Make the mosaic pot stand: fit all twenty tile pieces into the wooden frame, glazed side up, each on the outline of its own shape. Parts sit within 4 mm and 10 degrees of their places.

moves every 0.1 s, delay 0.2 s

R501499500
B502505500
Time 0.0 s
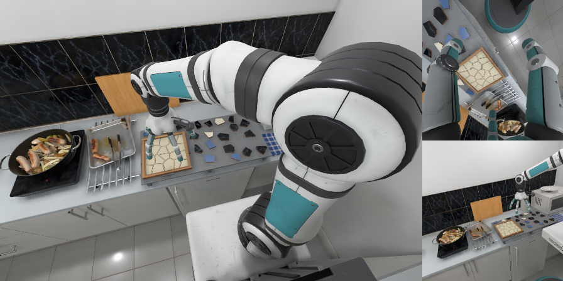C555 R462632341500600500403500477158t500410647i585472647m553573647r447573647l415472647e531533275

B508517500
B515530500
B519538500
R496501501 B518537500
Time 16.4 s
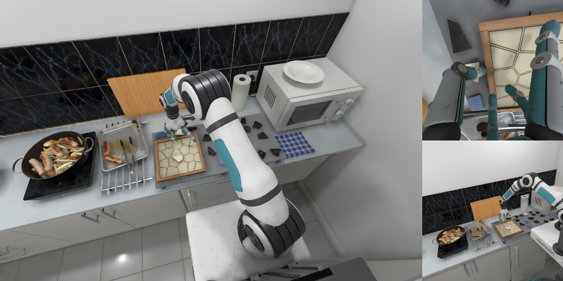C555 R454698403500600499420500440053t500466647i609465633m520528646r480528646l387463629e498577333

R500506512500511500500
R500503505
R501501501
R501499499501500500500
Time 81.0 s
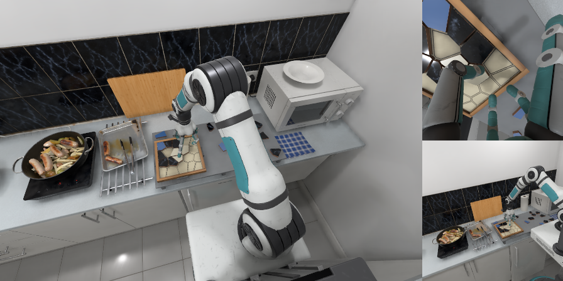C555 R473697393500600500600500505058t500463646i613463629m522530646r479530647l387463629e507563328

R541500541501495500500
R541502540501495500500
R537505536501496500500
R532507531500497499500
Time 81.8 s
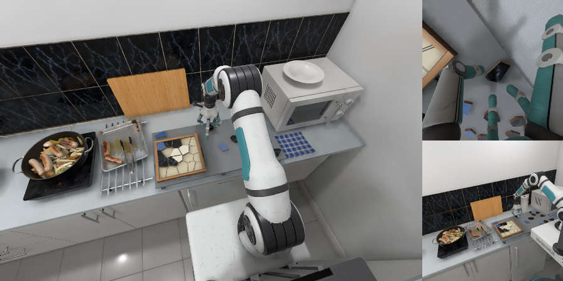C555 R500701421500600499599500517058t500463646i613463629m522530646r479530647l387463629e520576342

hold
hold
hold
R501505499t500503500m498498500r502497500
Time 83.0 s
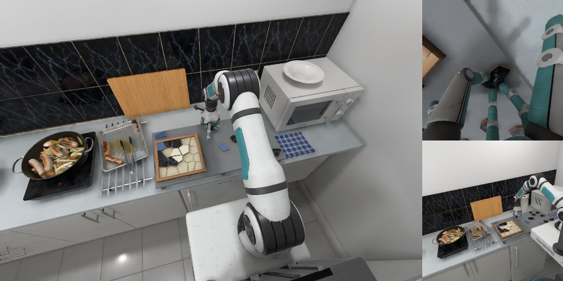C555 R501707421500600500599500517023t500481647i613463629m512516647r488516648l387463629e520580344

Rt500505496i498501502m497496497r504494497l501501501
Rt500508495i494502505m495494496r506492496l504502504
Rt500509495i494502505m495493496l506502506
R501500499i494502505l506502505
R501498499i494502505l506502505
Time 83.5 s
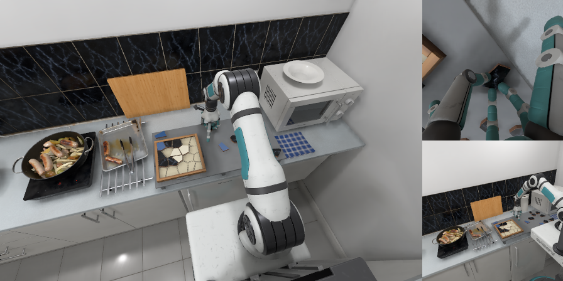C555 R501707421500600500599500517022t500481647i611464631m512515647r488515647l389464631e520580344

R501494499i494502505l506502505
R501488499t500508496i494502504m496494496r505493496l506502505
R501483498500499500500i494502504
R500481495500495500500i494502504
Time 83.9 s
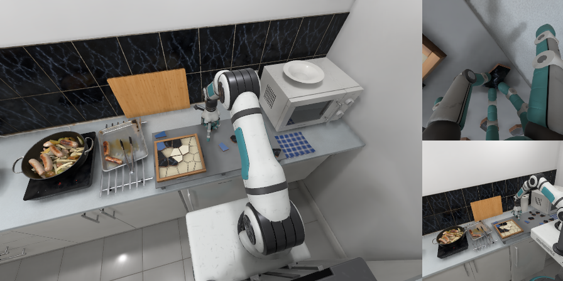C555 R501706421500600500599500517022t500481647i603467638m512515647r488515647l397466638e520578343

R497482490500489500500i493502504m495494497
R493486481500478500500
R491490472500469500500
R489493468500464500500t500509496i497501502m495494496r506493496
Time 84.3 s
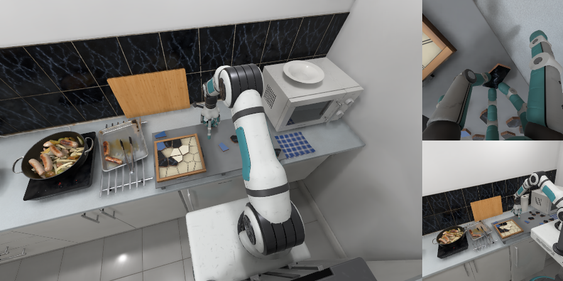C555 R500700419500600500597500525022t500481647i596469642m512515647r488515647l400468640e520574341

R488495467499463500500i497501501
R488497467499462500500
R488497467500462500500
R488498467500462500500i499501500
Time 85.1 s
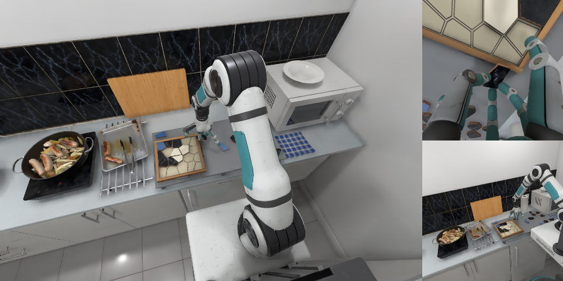C555 R488696391500600500517500599022t500481647i589471645m512515647r489515647l400468640e514558326

R489498467499463500500
R489499466499463500500
R488500466500462500500
R488502467500462500500
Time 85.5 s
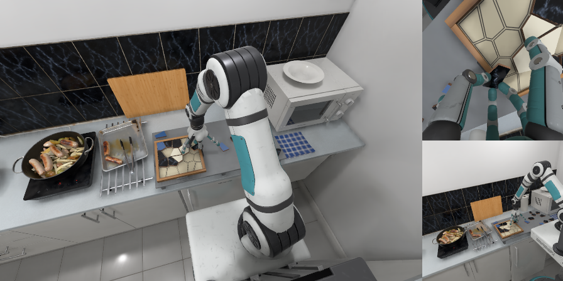C555 R483696377500600500462500592022t500481647i589472645m512515647r489515647l400468640e512553319

R489504468500463500500
R490505471499466501500
R491505474499471501500
R494505481500479500500
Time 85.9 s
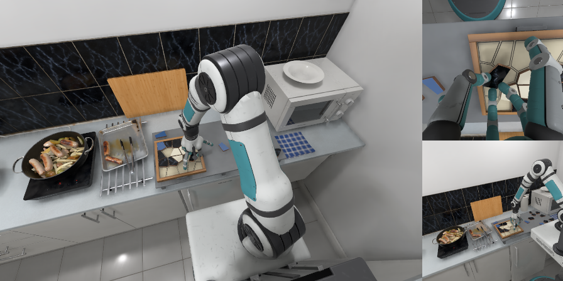C555 R477698363500600500419500558022t500481647i589472645m512515647r489515647l400468640e509551314

R497505489500487500500
R500503494
hold
R501499499500500500500
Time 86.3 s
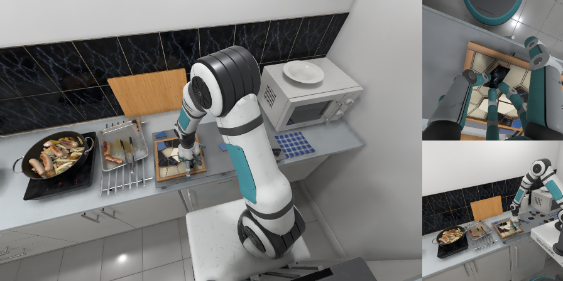C555 R475700357500600500406500533022t500481647i589472645m512515647r489515647l400468640e506551313

R501499500
hold
hold
R501501500500501500500
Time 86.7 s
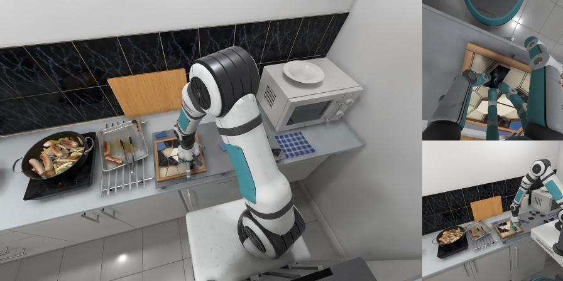C555 R475700357500600500406500533022t500481647i589472645m512515647r489515647l400468640e506551313

R500503500500502500500
R500505500
R501505500
R502504500
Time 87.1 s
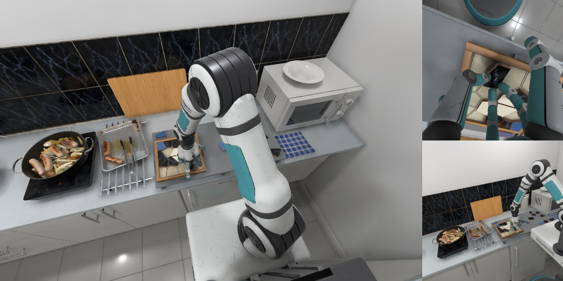C555 R474702357500600500406501535022t500481647i589472645m512515647r489515647l400468640e506552313

R502504499
R501502499
hold
hold
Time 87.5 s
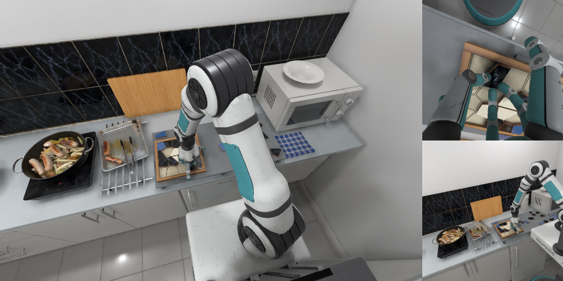C555 R474704357500600499406501535022t500481647i589472645m512515647r489515647l400468640e505553315

hold
R501498499t500504497i505498498m497497497r503497497l498499498
R501497499t500492499i514495492m504506499r496506499l494498495
R502496499t500483500i520493487m509514500r490514500l488496490
R502493499t500482501m510515501r489515501l490497492
R502490500500499501500i511496491l492498493
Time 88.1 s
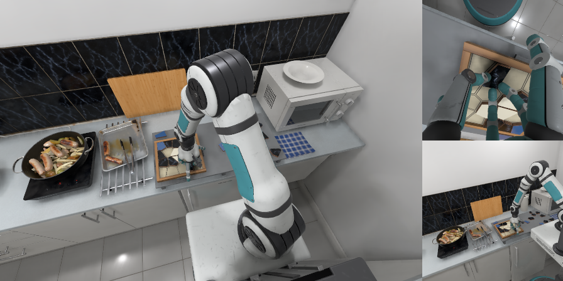C555 R474703357500600500406500535028t500478646i598468640m513518646r487517646l397466637e505553314

R506488503500496501500
R513489506500490500500
R524491513501480500500
R534494519501472500500
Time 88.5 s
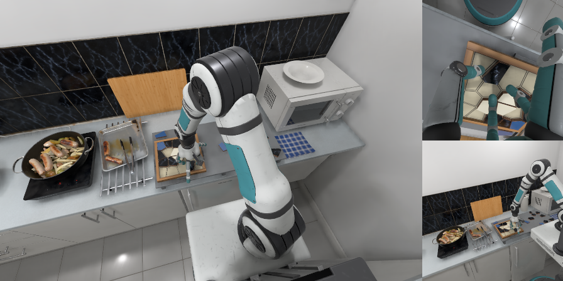C555 R476699358500600500405500531059t500463647i612464630m522530647r478530647l388464629e508550313

R540495523500468500500
R541497524500466500500
R541498524500465500500
R541499523501465499500
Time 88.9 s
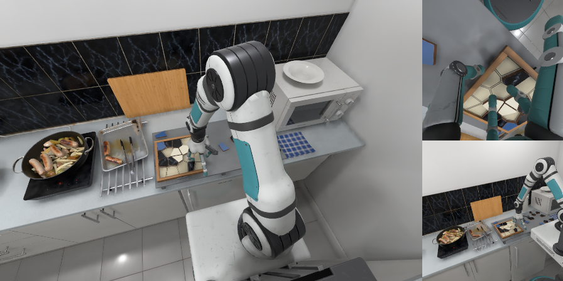C555 R490697366499600500401499489060t500462647i612463629m522531647r478530647l387464629e516550316

R541500523501465499500
R540503523501466499500
R537506521500469500500
R532507517500473500500
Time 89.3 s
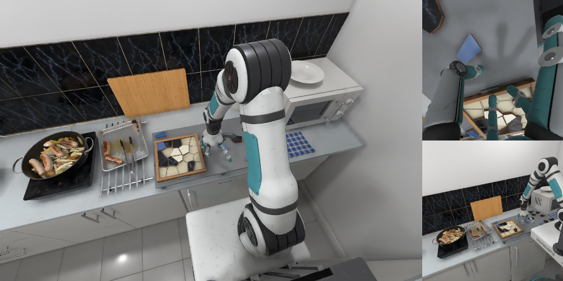C555 R507697377500600500419499441060t500462647i612463629m522531647r478531647l387464629e524551321

R523507512501481499500
R514507507501489499500
R506504502501495500500
R502501500500498500500
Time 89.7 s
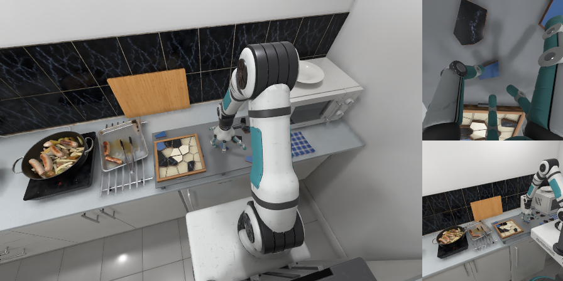C555 R519701383500600500444500417060t500462647i612463629m522531647r478531647l387464629e528555326

hold
R501499499
R501500499t500503500m499498500r502497500
R501504499t500506500m497495500r504494500
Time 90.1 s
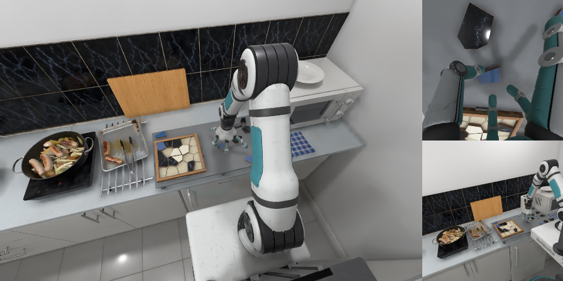C555 R520702384500600499446500416060t500462647i612463629m522531647r478531647l387464629e529555327

R501509498t500509500m495492500r506492500
R501512498t500510500m494491500r506491500
R501512498t500511499m493491499r507491499
R501508499t500511499m493491499r507491499
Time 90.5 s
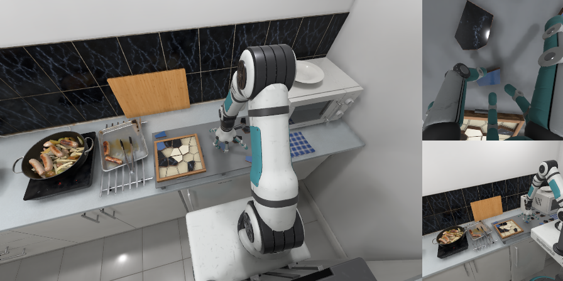C555 R520705384500600499446500416042t500472647i612463629m518524647r483523647l387464629e528557329

R501504499t500506500m493491500r504495500
Rt500504500m497496500r503495500
Rt500501500m499499499r501499499
Rt500504498i498501502m498497497r503497498l503500502
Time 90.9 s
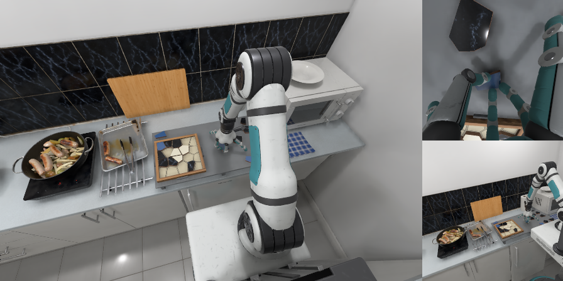C555 R520707383500600500446500416023t500481647i612463629m512516648r488515647l387464629e528558330

Rt500507496i495502504m496495496r505494496l506502505
Ri494502505l506502505
Ri494502505l506502505
Ri494502505l506502505
R501498499i494502504l506502504
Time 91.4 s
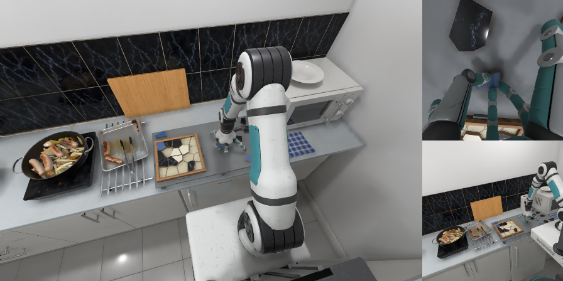C555 R520707384500600500446500416023t500481646i607465633m513516647r489516647l393465633e528558330

R501494499i494502504l506502504
R501488499i494502504l506502504
R500483499i494502504l506502504
R497481498501504500500i494502504l506502504
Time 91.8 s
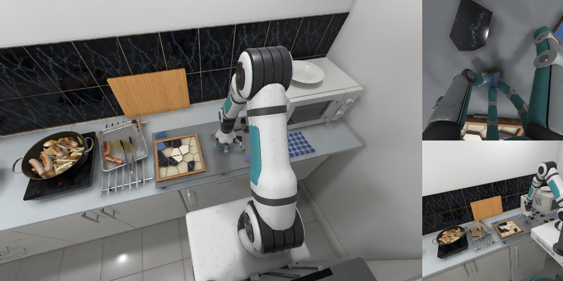C555 R520706383500600500446500416023t500481646i600467639m513516647r488516647l400468639e528557328

R493483495500510500500i494502504l507502504
R485486492500521500500i494502503l507502503
R477490489500530500500
R473493487500535500500
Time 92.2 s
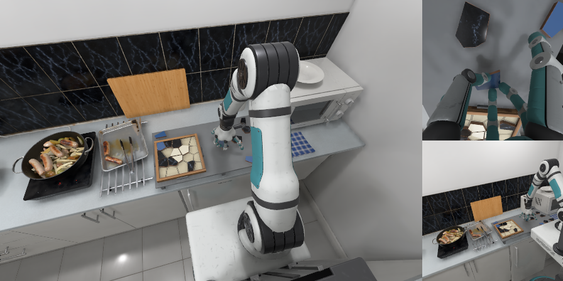C555 R517699382500600500437500422023t500481646i593470643m513516647r488516647l407470643e527553324

R472496486500536500500
R473497487500537501500
R473498487500537501500
R473498487500537501500
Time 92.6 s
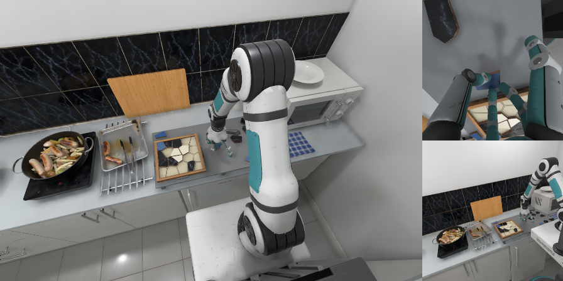C555 R505697377501600500407501463023t500481646i590471645m513516647r488516647l411471645e522551320

R472498486500537501500
R472498486499537500500
R473499487499537500500
R473499487500537501500
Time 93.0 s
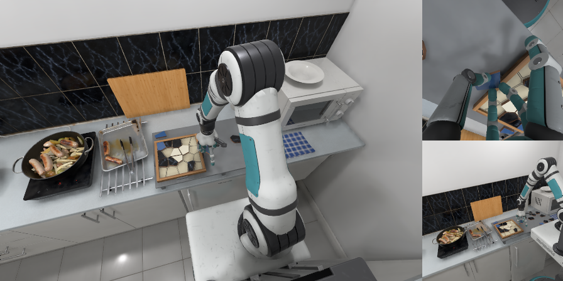C555 R493696372500600500402500517023t500481646i590471645m513516647r488516647l411471645e516550317

R473499487500537501500
R473499487500537501500
R473499487500537500500
R473499487500537500500
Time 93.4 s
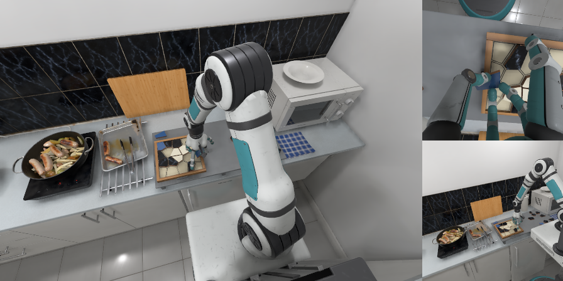C555 R481696367500600500425500566023t500481646i590471645m513516647r488516647l411471645e510551315

R473499486500537501500
R473499486500537501500
R473499487500537501500
R473499487500537501500
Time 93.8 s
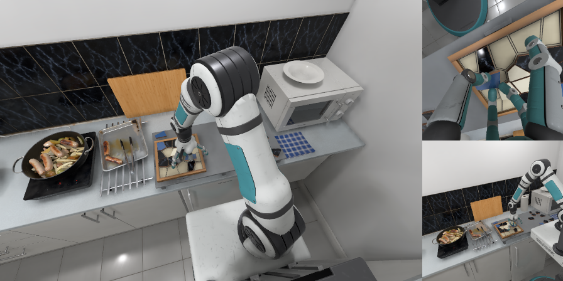C555 R469696361500600500471500596023t500481646i590471645m513516647r488516647l411471645e505552312

R473499487500537500500
R473500487500537500500
R473501487500537501500
R473502486500537501500
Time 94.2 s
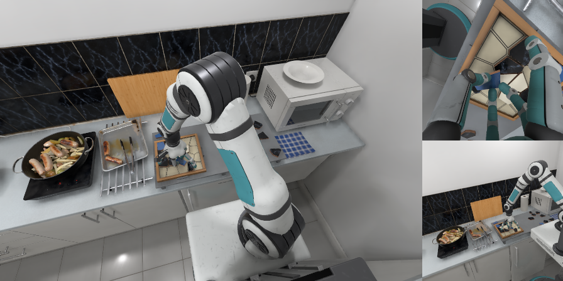C555 R456696356501600500526500597023t500481646i590471645m513516647r488516647l411471645e498554310

R473503487500537501500
R476504488500533501500
R480504489500528500500
R486505492500521500500
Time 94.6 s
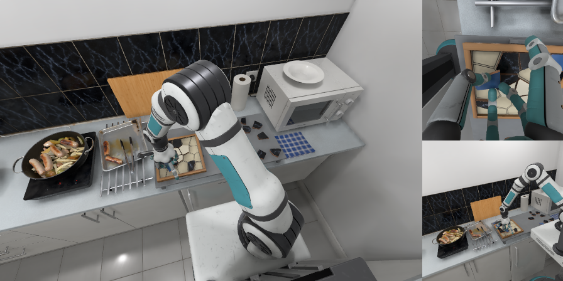C555 R444698351500600500572500569023t500481646i590471645m513516647r488516647l411471645e492556308

R492505495500513501500
R497502498
R500500499
R501499499500500500500
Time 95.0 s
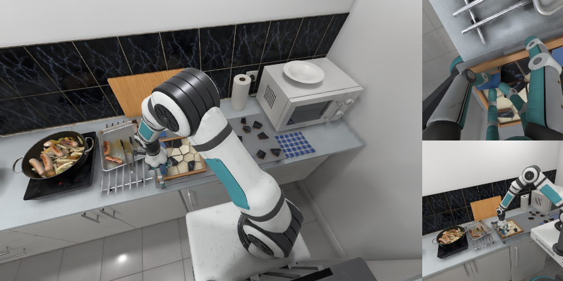C555 R439700348500600500588500548023t500481646i590471645m513516647r488516647l411471645e489559308

hold
hold
hold
R502501500
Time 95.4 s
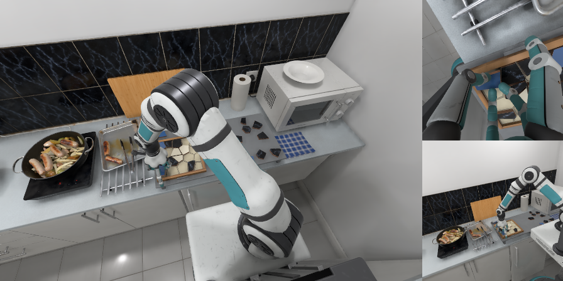C555 R438700348500600500588500548023t500481646i590471645m513516647r488516647l411471645e489559308

R502503500
R502504500500499500500
R502504499
R501505499
R501504499
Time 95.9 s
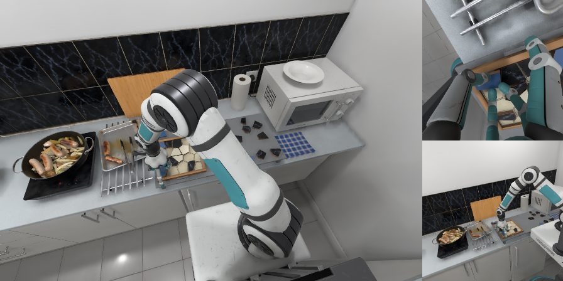C555 R439702348500600500587500548023t500481646i590471645m513516647r488516647l411471645e488560308

R501502499
hold
hold
hold
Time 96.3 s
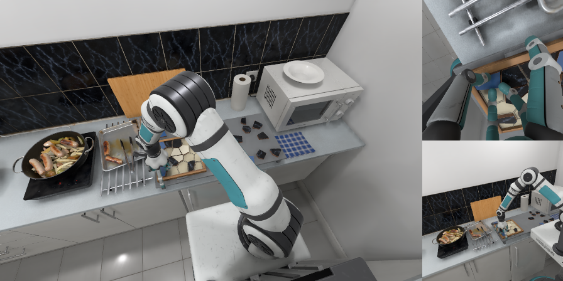C555 R438704348500600500587500549023t500481646i590471645m513516647r488516647l411471645e488561309

Rt500505497i501500500m496496497r504495497l498499500
R502498499t500496499i510497495m501503499r498503499l492497496
R502497499t500486500i513496492m507511500r492511500l483495490
R501495500t500482501i516495489m510515501r490515500l479493485
R501493500t500486501i514495490l485495489
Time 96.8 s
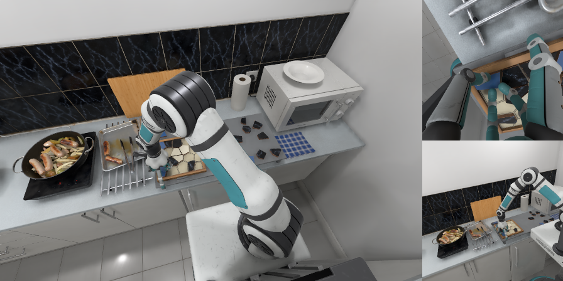C555 R439704348500600500587500549031t500476646i598468641m514519646r486518646l403468641e488560309

R501490501i511496492r495507500l492497493
R500488506500497500500
R498488515500492501500l499500499
R496491530500485500500
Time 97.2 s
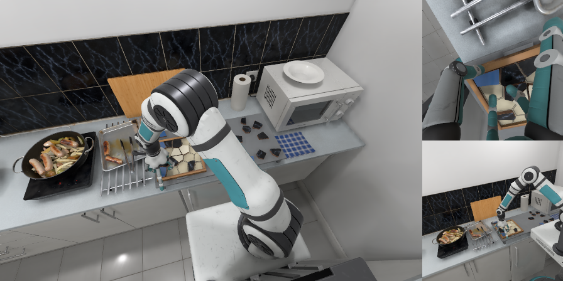C555 R438700350500600500587500550059t500462647i612463630m522530647r478530647l388463630e489559308

R494494543500478500500
R492496550500474500500
R492496553500473500500
R492497553501473500500
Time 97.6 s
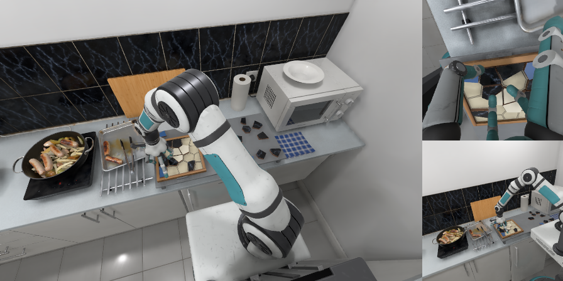C555 R435697366500600499568500573060t500462647i612463630m522531647r478531647l387463629e489564315

R492498552501473501500
R492500552501473501500
R492502552501474500500
R493505547500476500500
